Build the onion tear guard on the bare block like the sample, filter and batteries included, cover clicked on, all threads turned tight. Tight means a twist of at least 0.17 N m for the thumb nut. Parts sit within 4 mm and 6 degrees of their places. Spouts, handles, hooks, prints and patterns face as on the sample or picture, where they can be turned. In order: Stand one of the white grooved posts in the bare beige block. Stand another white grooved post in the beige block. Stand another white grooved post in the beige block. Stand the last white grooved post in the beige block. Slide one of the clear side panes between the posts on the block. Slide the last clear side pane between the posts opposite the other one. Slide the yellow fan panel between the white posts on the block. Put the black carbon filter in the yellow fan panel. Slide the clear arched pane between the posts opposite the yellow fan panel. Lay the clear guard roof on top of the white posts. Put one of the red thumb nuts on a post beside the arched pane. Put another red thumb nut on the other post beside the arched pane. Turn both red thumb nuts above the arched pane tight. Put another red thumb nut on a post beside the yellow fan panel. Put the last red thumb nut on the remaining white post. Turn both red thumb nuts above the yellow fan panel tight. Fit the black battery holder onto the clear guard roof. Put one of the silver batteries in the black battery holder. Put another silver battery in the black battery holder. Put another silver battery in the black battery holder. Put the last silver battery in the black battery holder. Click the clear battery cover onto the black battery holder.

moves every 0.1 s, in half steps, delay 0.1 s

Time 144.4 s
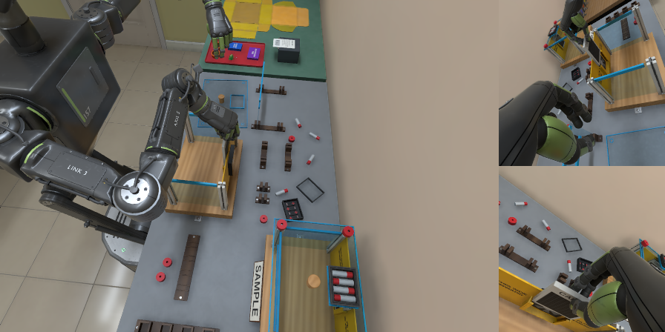C557 R486663382502600499599498486003t514535624i523552626m505553624r490543556l478542551e447627310 L475646466503600491466509594016t515469624i524437625m506438625r490460566l478461560e401616523

R498498498
Rm500494497
hold
hold
R498498498500498498500
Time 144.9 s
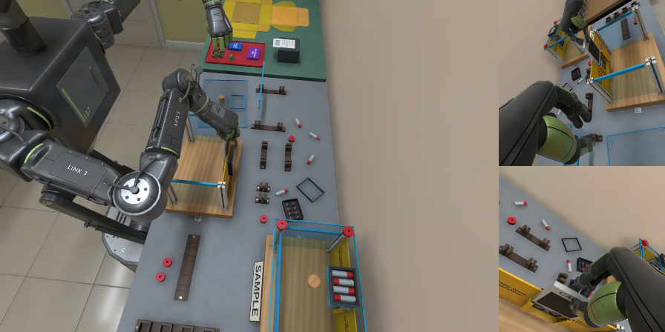C557 R486663382502600499599498486003t514535624i523552626m506553625r490543556l478542551e447627310 L475646466503600491466509594016t515469624i524437625m506438625r490460566l478461560e401616523

R498502498
R498506498
R498506498502500498500
R498506498
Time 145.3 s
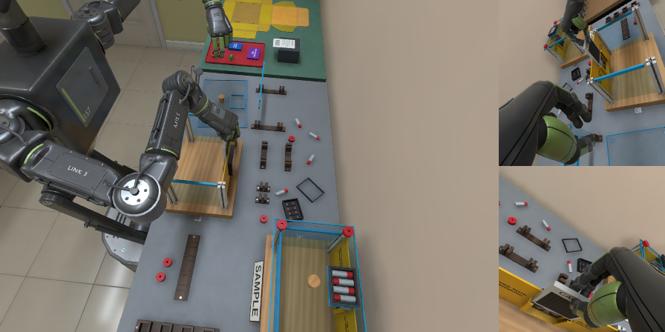C557 R486664382503600499599497487003t514535624i523552626m506553625r490543556l478542551e447627310 L474646466503600491466509594016t515469624i524437625m506438625r490460566l478461560e401616523

R496504497500500500500
hold
hold
hold
R498512500
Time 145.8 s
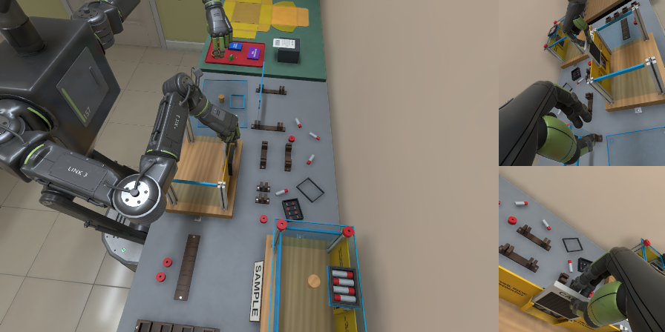C557 R486665382503600499599497487003t514535624i523552626m506553625r490543556l478542551e447628309 L475646466503600491466509594016t515469624i524437625m506438625r490460566l478461560e401616523

R498526500
R498532500500500502500
R498530498
R498524498
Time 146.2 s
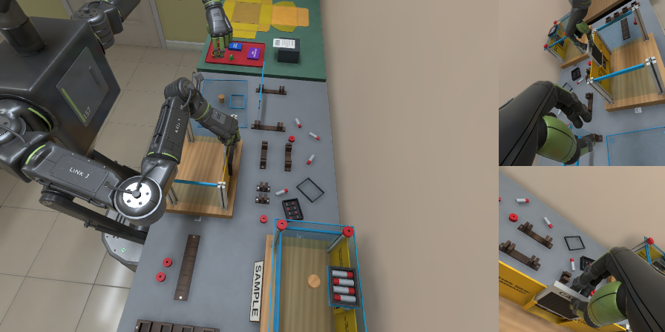C557 R486670382502600499599498487003t514535624i523552626m506553625r490543556l478542551e446631309 L475646466503600491466509594016t515469624i524437625m506438625r490460566l478461560e401616523

R501516496
hold
R498500498
hold
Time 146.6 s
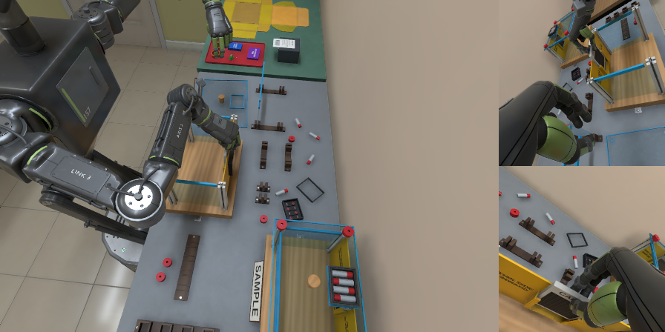C557 R487674382502600499599498487003t514535624i523552626m506553625r490543556l478542551e446633309 L475646466503600491466509594016t515469624i524437625m506438625r490460566l478461560e401616523

hold
Rt500499500i500503501m501503500l501500500
Rt500499500
Rt500501500i499503501m501503500
Rt500501500i499503501m500503500
Ri500503501m500503500
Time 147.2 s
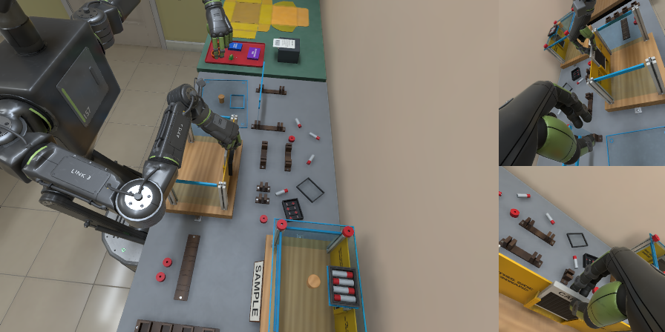C557 R487674382502600499599498487007t514534624i523555627m507556625r490543556l479542551e446633309 L475646466503600491466509594016t515469624i524437625m506438625r490460566l478461560e401616523

Ri500503501m499503500
Ri499503501m499503500
Ri499503500m499504500
Ri499503500m499504500
